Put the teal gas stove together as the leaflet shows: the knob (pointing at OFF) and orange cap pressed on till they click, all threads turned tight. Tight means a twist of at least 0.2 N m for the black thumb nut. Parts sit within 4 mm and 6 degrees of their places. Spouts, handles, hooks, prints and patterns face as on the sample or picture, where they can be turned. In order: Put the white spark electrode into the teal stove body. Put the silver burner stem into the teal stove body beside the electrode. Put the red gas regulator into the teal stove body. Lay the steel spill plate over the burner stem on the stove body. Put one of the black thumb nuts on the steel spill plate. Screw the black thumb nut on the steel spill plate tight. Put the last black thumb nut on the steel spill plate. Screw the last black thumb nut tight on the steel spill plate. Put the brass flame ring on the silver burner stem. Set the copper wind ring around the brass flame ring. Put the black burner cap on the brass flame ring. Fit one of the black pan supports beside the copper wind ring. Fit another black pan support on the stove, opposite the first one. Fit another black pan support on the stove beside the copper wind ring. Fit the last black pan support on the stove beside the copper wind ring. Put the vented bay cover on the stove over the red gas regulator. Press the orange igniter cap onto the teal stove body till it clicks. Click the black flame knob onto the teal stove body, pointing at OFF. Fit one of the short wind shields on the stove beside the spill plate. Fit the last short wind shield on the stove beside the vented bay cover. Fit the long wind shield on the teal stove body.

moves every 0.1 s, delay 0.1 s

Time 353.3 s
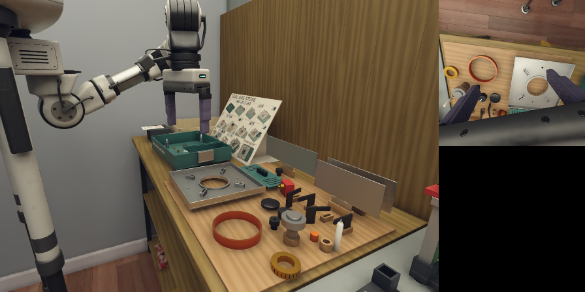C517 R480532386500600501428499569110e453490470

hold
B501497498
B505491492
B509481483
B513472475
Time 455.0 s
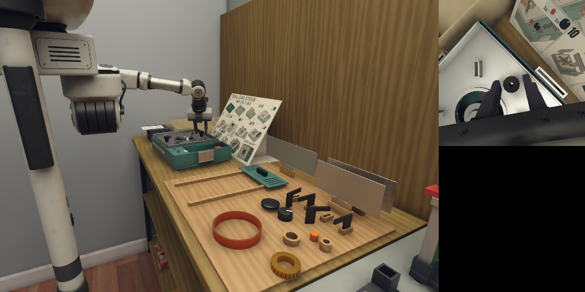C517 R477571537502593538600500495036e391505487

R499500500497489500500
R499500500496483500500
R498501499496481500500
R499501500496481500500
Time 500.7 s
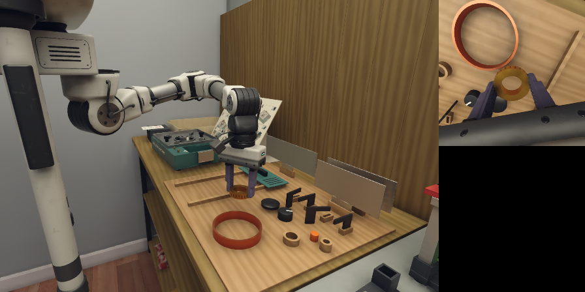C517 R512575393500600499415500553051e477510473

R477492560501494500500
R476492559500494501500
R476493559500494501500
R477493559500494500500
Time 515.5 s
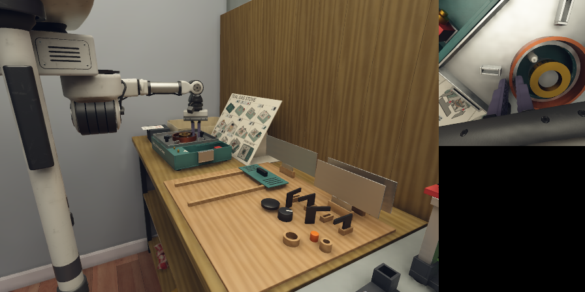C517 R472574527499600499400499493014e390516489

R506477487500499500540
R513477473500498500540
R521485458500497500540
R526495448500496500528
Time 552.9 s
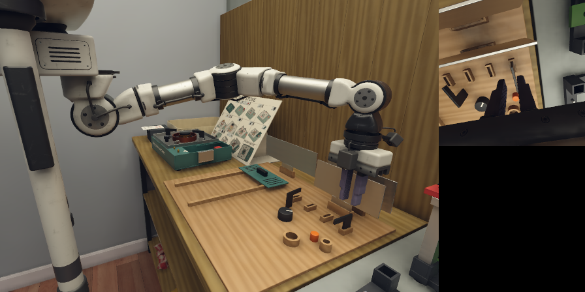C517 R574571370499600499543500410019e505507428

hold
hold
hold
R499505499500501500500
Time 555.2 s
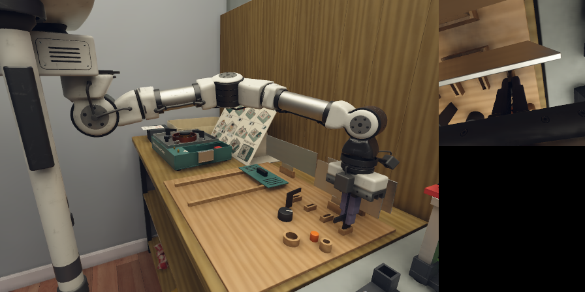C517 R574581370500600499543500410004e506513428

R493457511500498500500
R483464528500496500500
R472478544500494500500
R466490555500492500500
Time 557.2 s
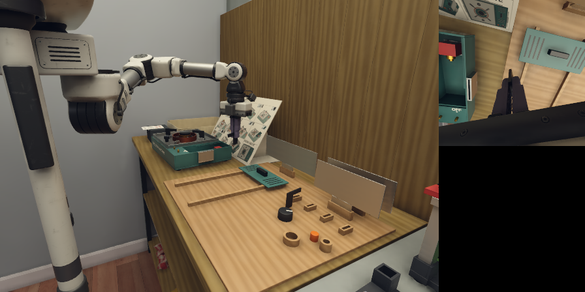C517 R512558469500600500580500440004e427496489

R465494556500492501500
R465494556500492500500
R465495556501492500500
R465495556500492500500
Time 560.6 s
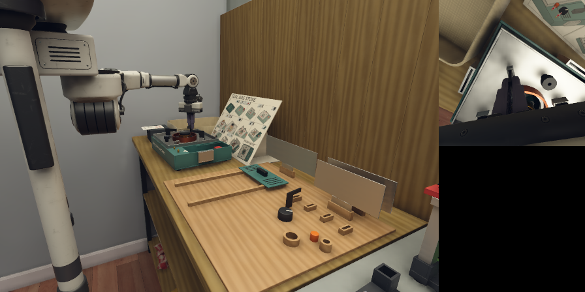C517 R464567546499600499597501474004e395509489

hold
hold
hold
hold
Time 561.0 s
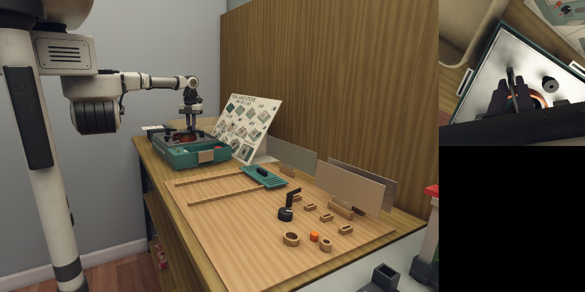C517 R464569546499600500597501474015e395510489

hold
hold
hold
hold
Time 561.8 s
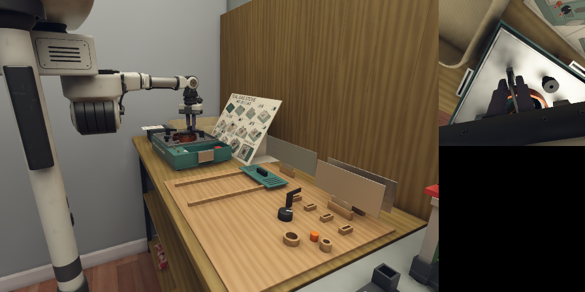C517 R464569546499600499597501474015e395510489

R500492501
R501482500
R504468493500501500500
R509462484500502500504
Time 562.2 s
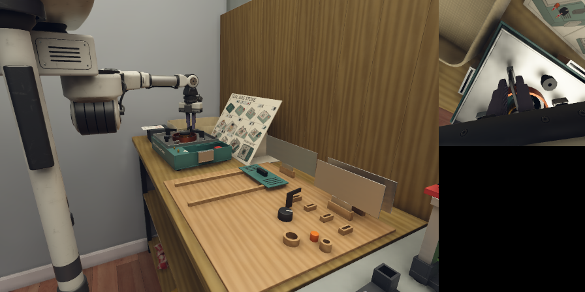C517 R464566547499600499597501474015e395508489

R519472468500505500500e498487496
R527489453500506500500
R532500444500507500500
R533502443500508500500
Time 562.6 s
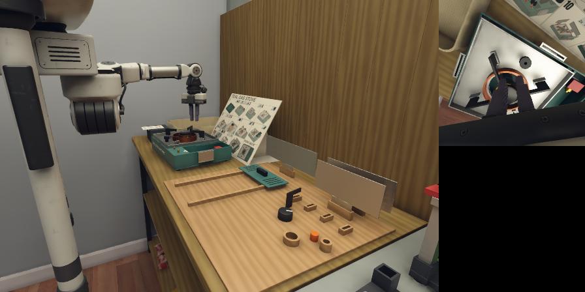C517 R471556534499600500595501469015e394503487

R533503443499508499500
R533504443499508499500
R533504443499507500500
R533504443500508500500
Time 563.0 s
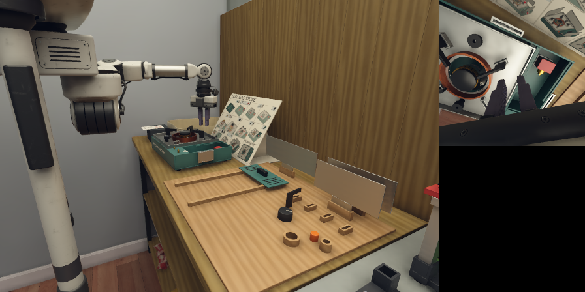C517 R484557511500600500591500459019e397500488

R533504443500508500500
R532503443499508500500
R532503443499507500500
R532504444499507499500
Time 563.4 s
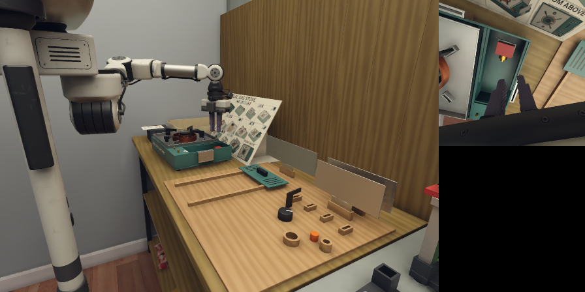C517 R497558488499600500586501449019e407498489

R532504444500507499500
R532503444500508500500
R533503443500508500500e548501498
R533504443499508500500e550502495
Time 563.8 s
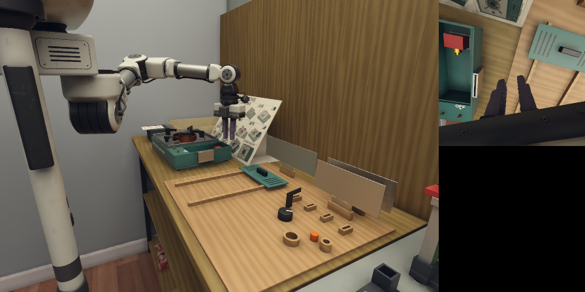C517 R510560465499600500580501440019e423496489

R532504443499507500500e551501491
R532504444500507500500
R532504443500508499500
R532504443500508499500
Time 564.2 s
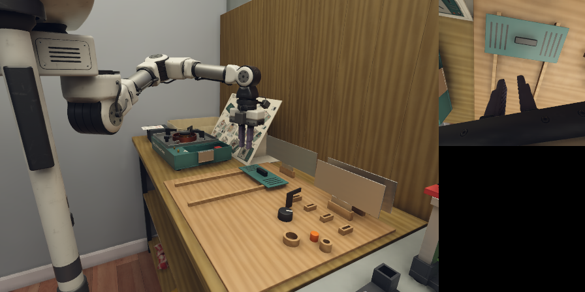C517 R523562442499600500573501432019e445496486

R532504444499507500500
R532504444499507500500
R532504444500508500500
R531505445500508499500
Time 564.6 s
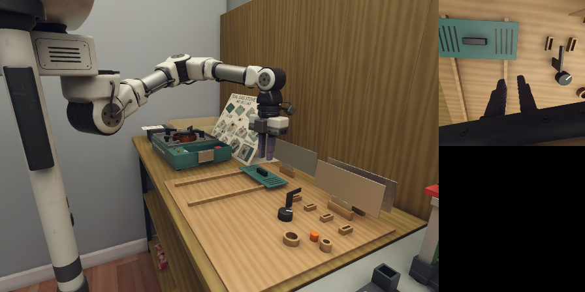C517 R536563419499600500566500425019e467497476

R527512452500506499500
R521520463500505499500
R512523480
R504521493
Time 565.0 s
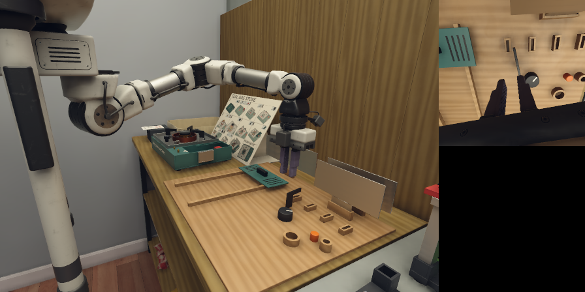C517 R548568399500600500558500419019e484500463

R500513500
hold
hold
hold
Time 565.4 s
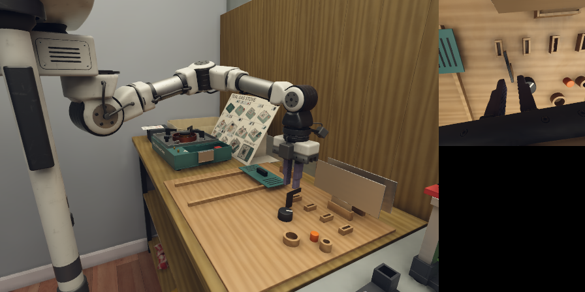C517 R549574397500600500557500418019e486503461

R500506501
R500512501
R499517501
R499518500
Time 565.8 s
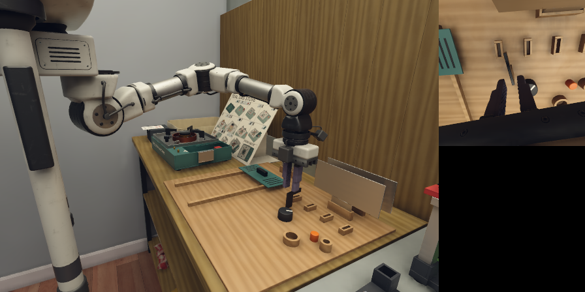C517 R549577398500600500558500418019e486504462

R499518500
R500515499
R500509500
R500503500
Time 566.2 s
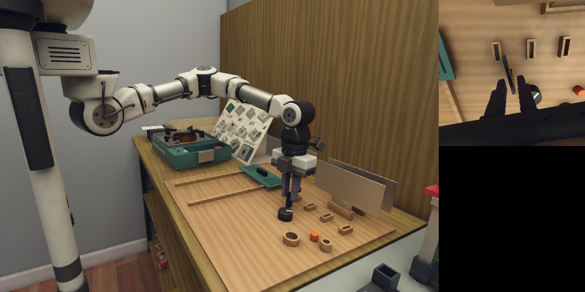C517 R548583398500600500558500418019e487508462

hold
R500500500500499500481
hold
hold
hold
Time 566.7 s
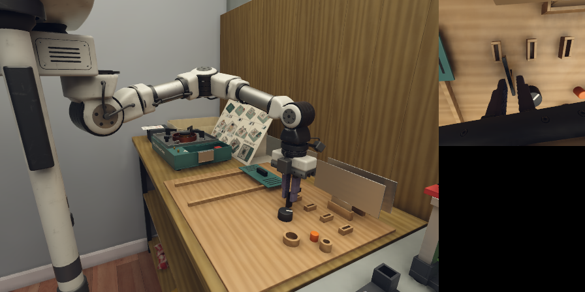C517 R548584398500600500558500419009e487508462

hold
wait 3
R500491500
R500480501
R497465504
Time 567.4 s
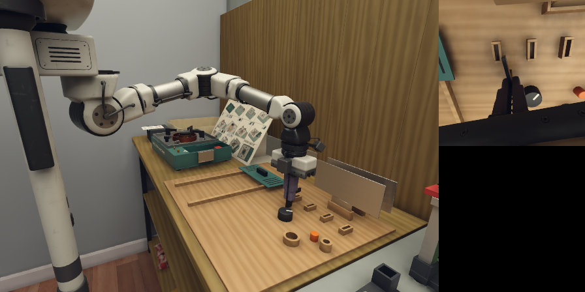C517 R548583398500600500558500419004e487507462

R492458510500499500500e486482509
R479464524500496501500
R466478538499492501500
R458488547499491500500
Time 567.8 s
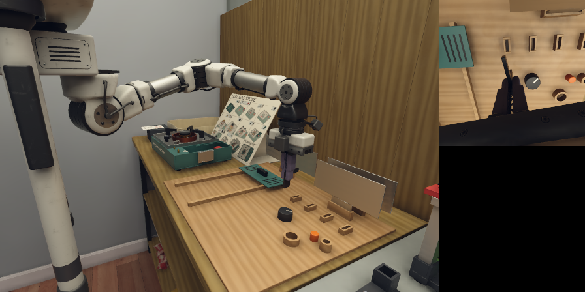C517 R545568402500600500560500420004e481500466

R456492549500491500500
R456494549500491501500
R456494548500491501500e442510531
R456493549500491501500e439516529
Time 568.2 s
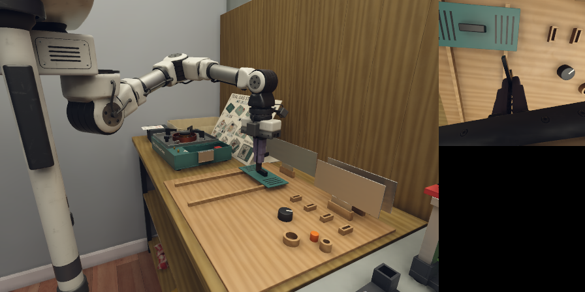C517 R527564422500600500570500428004e458496480

R456494550500491500500e437512522
R457493550501491500500
R456494549500491500500
R456494548500491501500
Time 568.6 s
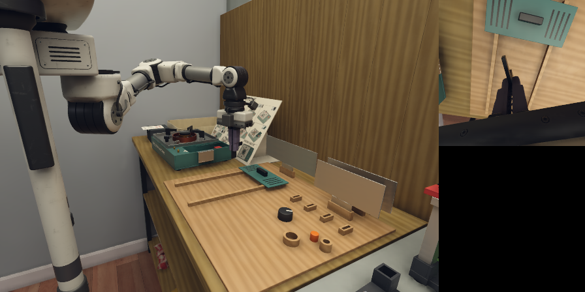C517 R509562442500600500578500438004e432500490

R457494549500491501500
R457493549501491501500
R456493549500491500500
R456494549500491500500e443508487
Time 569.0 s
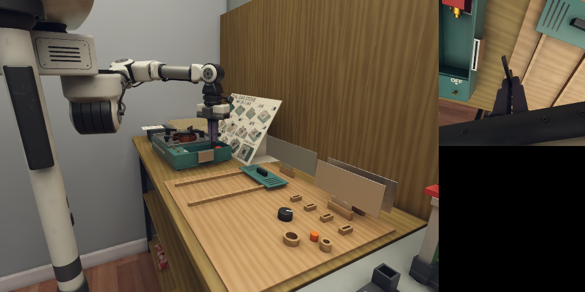C517 R492559461500600500586500448004e405501489

R456494549500491501500e447508485
R457494549501491501500e454502482
R456494549501491501500e458496479
R456494549501491500500
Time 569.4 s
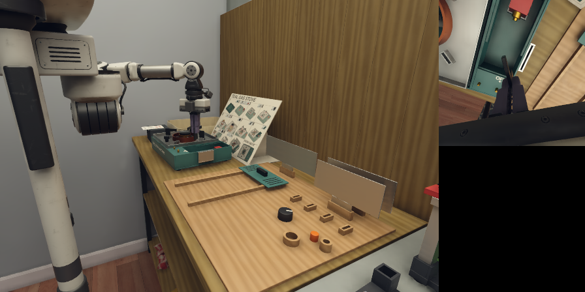C517 R474557481500600499591500459004e383503483

R457495547500491500500
R463503541500492500500
R471513533500494501500
R484520519501497501500
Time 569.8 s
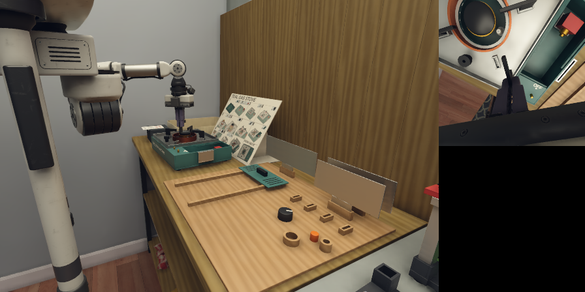C517 R457555500500600499596500471004e370504476

R494520507
R500513500
hold
hold
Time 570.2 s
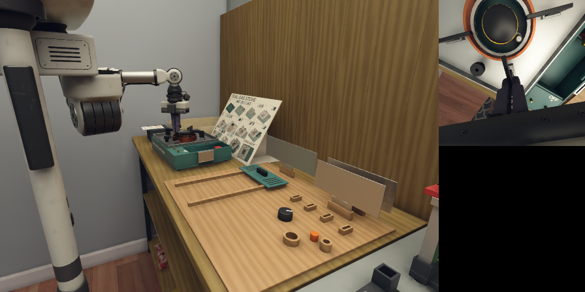C517 R452562505499600500596501474004e367507475

hold
hold
R499505500
R499510499
R499512499
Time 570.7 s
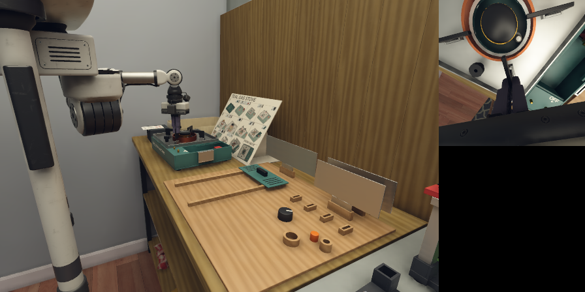C517 R452564505499600500596501474004e367508475

R500509500
R500505501
R500502500
hold
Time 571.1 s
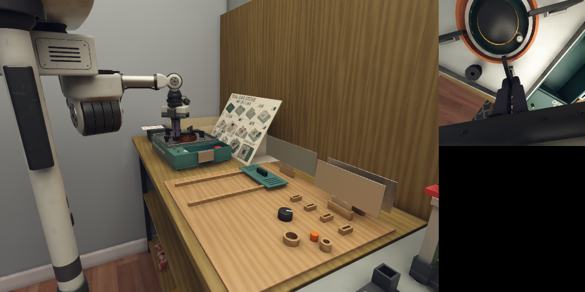C517 R452567505499600500596501474004e367509475

hold
R500503500
R500505500
R500507500
R500506500500500499511
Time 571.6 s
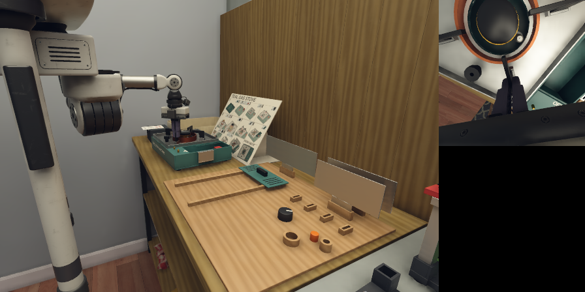C517 R452568505499600500596501474004e367510475

hold
R500501500500500500500
hold
hold
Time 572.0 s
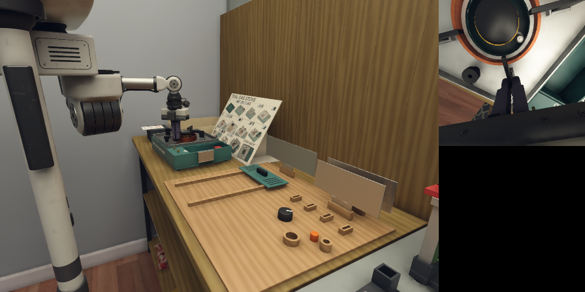C517 R452570505500600500596500474012e366511475

hold
hold
hold
hold
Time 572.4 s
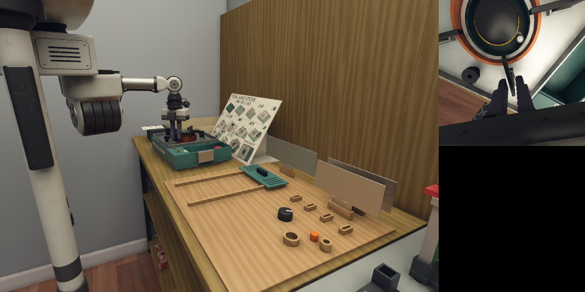C517 R452570505500600500596500474015e367511475

hold
hold
R500492500
R501482500
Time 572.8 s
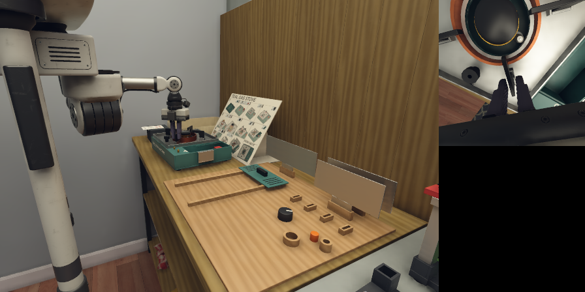C517 R452570505500600500596500474015e367511475

R506469496500498500500
R515464490500496500513
R531475479500492500500
R546493469500489500500
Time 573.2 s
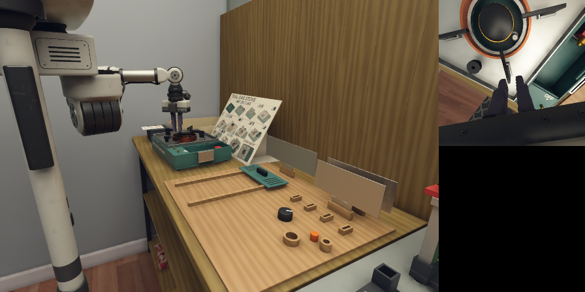C517 R455559503500600500597500476015e369505475

R553505464499488500500
R554508464499488500500
R553508464500487500500e548493519
R553508463500487500500e552494517
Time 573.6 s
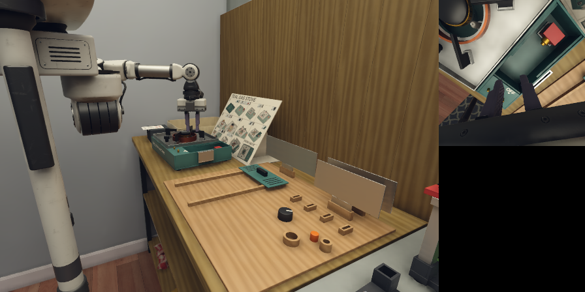C517 R474559490499600500600501492028e384500483

R553508463500487499500e555495514
R554508464499487499500
R553508464499487500500
R553508464500487500500
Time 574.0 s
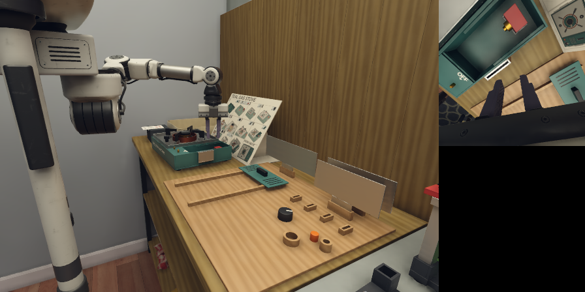C517 R496562475500600500599500511028e407497489

R553508464500488500500
R553508464500488499500
R553509464500487499500
R552510465500487500500
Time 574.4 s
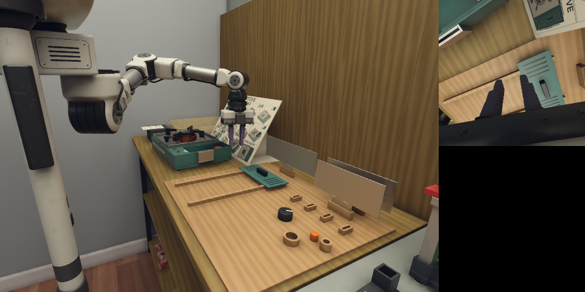C517 R518565460500600500596500528028e433496488

R544516470500489500500
R533522477500492499500
R518525488500496499500
R507521496e510514500
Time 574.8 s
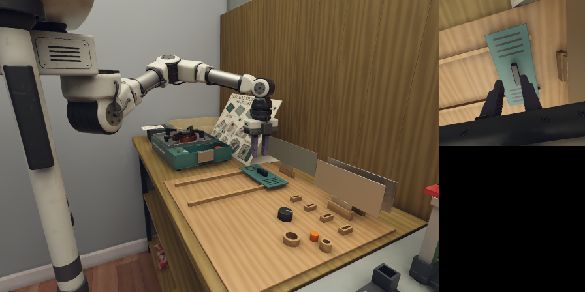C517 R536571448500600500590500543028e454498483

R500513500
R499505500
hold
hold
